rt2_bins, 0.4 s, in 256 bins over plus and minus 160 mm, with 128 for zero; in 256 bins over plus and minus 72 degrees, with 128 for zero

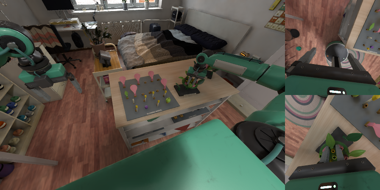R 500 -558 960, 1 0 -100, 72 69 0, 22. L 502 192 1143, 0 0 -100, 0 -100 0, 110. Base. Camera 136 -20 1448, 60 -24 -76, -36 -93 1

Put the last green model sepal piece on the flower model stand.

0 131 141 155 128 128 119 204 128 128 128 128 128 128 0 128 128 128
